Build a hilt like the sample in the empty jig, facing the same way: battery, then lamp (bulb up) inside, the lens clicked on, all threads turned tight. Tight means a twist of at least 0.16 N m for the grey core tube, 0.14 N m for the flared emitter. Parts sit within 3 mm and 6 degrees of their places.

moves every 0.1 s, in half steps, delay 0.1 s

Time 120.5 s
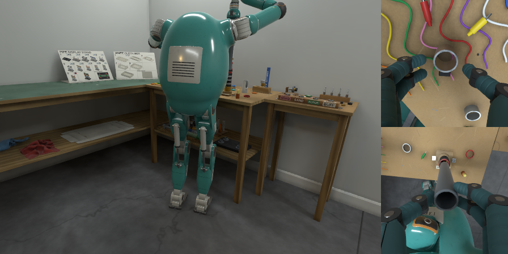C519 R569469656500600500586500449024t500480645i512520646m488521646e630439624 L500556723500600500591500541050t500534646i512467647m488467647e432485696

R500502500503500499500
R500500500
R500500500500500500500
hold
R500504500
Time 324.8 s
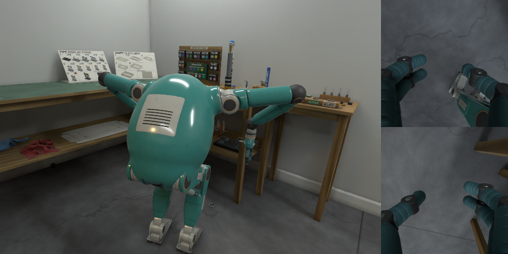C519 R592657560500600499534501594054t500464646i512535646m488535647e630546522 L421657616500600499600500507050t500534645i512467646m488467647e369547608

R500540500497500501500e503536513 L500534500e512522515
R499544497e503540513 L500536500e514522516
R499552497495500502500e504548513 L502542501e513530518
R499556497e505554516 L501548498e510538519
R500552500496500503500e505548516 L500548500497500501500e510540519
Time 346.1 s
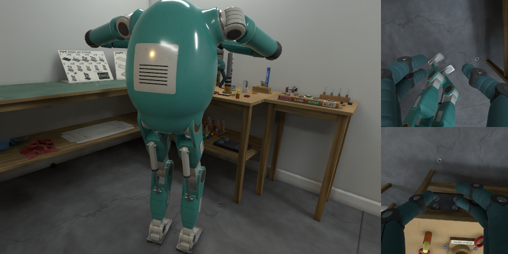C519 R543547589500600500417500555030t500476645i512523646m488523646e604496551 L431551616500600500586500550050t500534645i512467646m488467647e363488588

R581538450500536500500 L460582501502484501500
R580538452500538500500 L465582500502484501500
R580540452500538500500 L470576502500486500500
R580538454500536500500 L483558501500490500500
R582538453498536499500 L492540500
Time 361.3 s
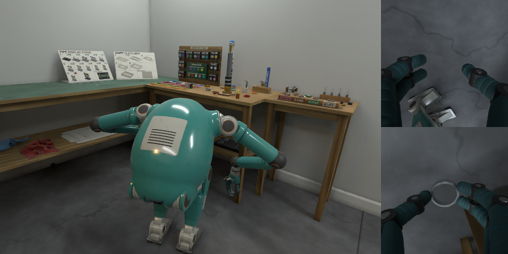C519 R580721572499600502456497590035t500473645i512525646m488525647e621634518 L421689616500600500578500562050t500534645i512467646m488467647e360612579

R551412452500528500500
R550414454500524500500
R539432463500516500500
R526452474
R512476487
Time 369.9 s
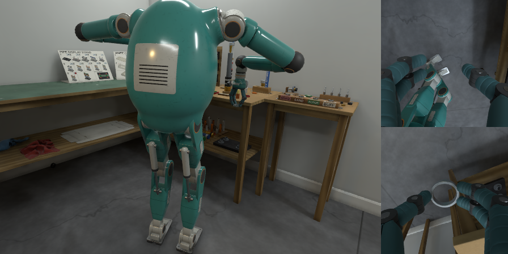C519 R569568573499600502447498585035t500473645i512525646m488524646e615508513 L420543615500600501577499564050t500534645i512467646m488467647e356480577

R440456537499470502500
R440456535499472502500
R440456535500472500500
R442456538500472500500e477478581
R442456538500470500500e479464581
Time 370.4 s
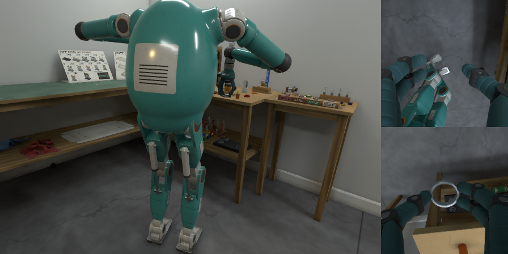C519 R553557583498600501427498568035t500473645i512525646m488524646e609509532 L420542615500600500577500564050t500534645i512467646m488467647e356479577

R442456536500472500500e478454579
R440456535500478500500e471460575
R445460532499484502500e467468565
R453468526499490502500e473468553
R469476520502496501500e483466537
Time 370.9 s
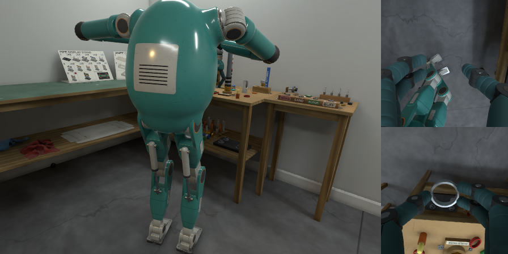C519 R538546592498600501413498550035t500473645i512525646m488524646e601499553 L420543615500600500577500564050t500534645i512467646m488467647e356479577

R485486510
hold
hold
hold
E496498
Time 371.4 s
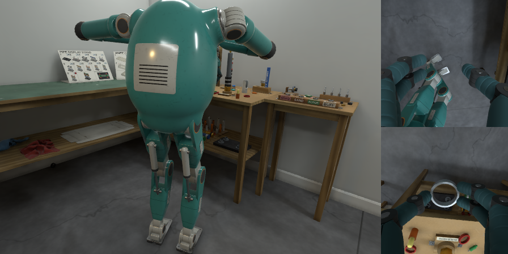C519 R533542595498600501412497548035t500473645i512525646m488524646e599495558 L420543615500600500577499564050t500534645i512467646m488467647e356479577

E479494
R500500500 E450486
E417477
E386468
E364462
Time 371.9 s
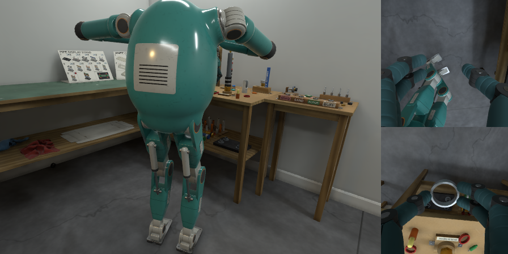C519 R533542595498600501412497548035t500473645i512525646m488524646e599495557 L420542615500600500577499564050t500534645i512467646m488467647e356479577

E350458
E348458
E358460
E379466
E409474
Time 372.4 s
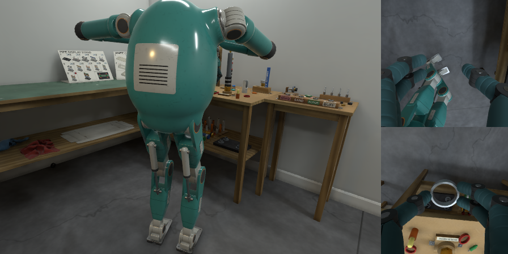C519 R533542595498600501412497548035t500473645i512525646m488524646e599495557 L420542615500600500577499564050t500534645i512467646m488467647e356479577

E444484
hold
hold
hold
hold
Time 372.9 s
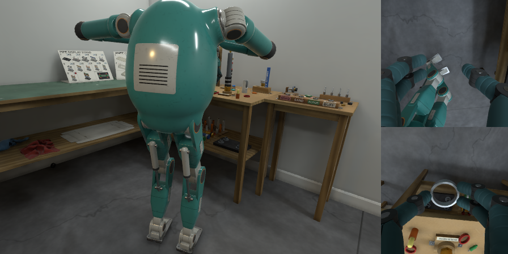C519 R533542595498600501412497548035t500473645i512525646m488524646e599495557 L420542615500600500577499564050t500534645i512467646m488467647e356479577

hold
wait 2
B508502502
B522505507
B537509512
B548511515
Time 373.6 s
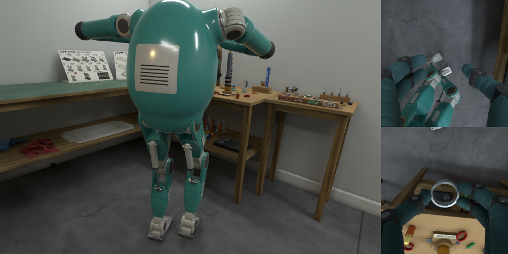C519 R533542600498600502412497547035t500473645i512525646m488524646e599495562 L419542619500600501576499565050t500534645i512467646m488467647e356479580

B551512515
B548512515
B538510512
B523506507
hold
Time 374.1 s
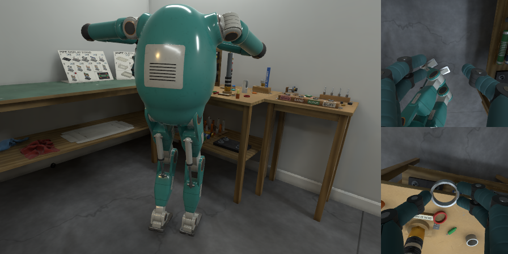C519 R530543629498600501409498542035t500473645i512525646m488524646e598495594 L415543642500600500572500569050t500534645i512467646m488467647e354479598

B500500500
B499499501
B502500501
B504501501
B506502501
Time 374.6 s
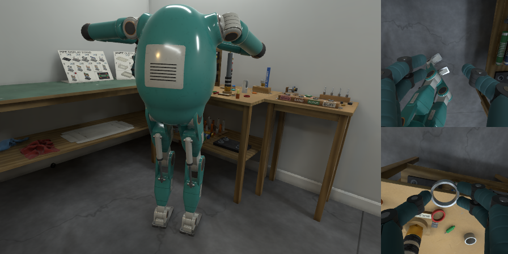C519 R530542630498600501409497542035t500473645i512525646m488524646e598495596 L415542643500600501572499569050t500534645i512467646m488467647e354479600

B506501502
B507501502
B508502503
B508502503
B509502503
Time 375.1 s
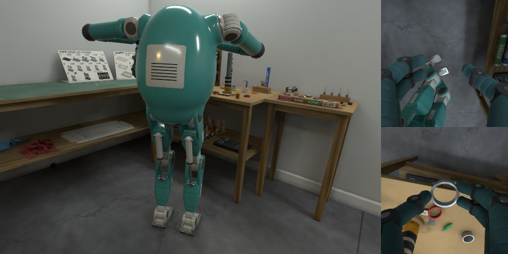C519 R530542634498600501409497541035t500473645i512525646m488524646e598495601 L415542646500600501572499570050t500534645i512467646m488467647e354479603

B509502502
B510502503
B510502503
B510503503
B510503503
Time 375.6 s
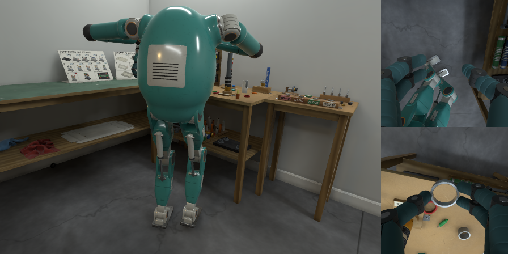C519 R529542639498600501409497540035t500473645i512525646m488524646e597495607 L414542650500600500571499570050t500534645i512467646m488467647e353479606

B511503504
B511502504
B510502503
B510502503
B510502503
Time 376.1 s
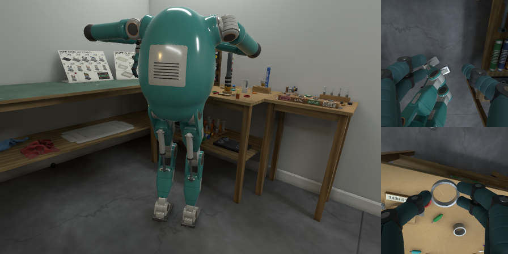C519 R528542646498600501408497539035t500473645i512525646m488524646e597495614 L413542655500600500570499571050t500534645i512467646m488467647e353479610

B510502503
B509502503
B508502502
B507502502
B507502502
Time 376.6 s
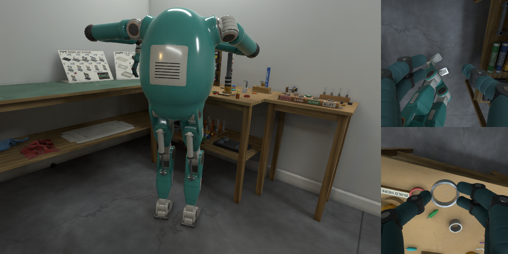C519 R527542651498600501408497538035t500473645i512525646m488524646e596495621 L412542659500600500569499572050t500534645i512467646m488467647e352479614

B506502502
B505501502
B504501502
B503501501
B502500500
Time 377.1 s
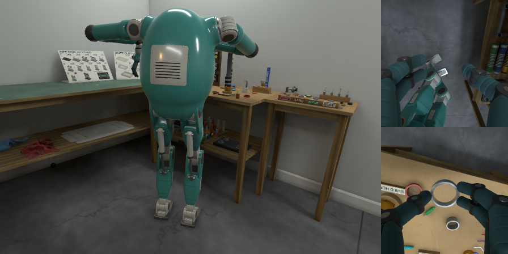C519 R526542654498600501407497538035t500473645i512525646m488524646e596495624 L411542662500600500569499573050t500534645i512467646m488467647e352479616

hold
B501500500
hold
hold
B501500501
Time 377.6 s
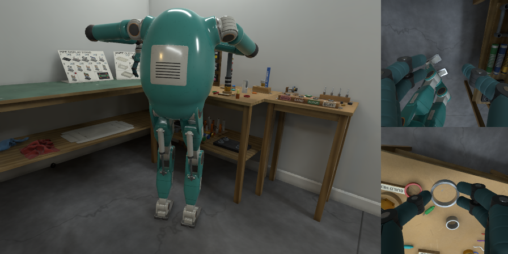C519 R526542655498600501407497538035t500473645i512525646m488524646e596495625 L411542662500600500569499573050t500534645i512467646m488467647e352479617

B502501501
hold
B502501500
B503500501
B503500501
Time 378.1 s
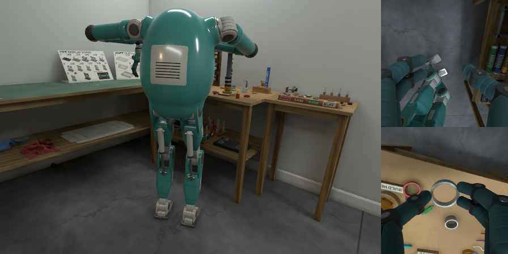C519 R526542656498600501407497538035t500473645i512525646m488524646e595495626 L411542663500600501569499573050t500534645i512467646m488467647e352479617

B503501501
B503501501
B504501501
B504501501
B504501501
